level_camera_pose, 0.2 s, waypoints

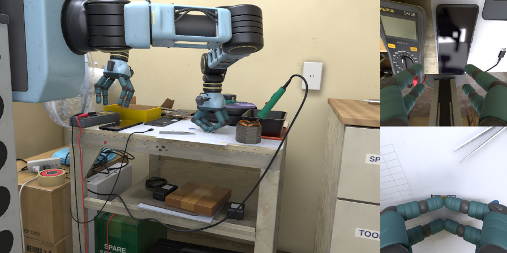R 76 226 1041, 2 100 -1, -86 2 52, 0, tips 19 -7 110, 19 8 109, -19 6 109, -19 -6 109. L -248 137 1072, -10 97 -23, 93 0 -37, 64, tips 19 40 131, 19 -40 132, -19 -40 132, -19 40 131. Base. Camera 841, 1 19 98, 100 -3 0
R519556510502600499414502552000t500500500i500500500m500500500r500500500 L438534518490597477593500463064t500500500i500500500m500500500r500500500 B500500500

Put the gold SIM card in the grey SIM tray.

R519556511t500502499i500497498m500498499r500502499 L438534518490597477593500463065t500501500r500501500
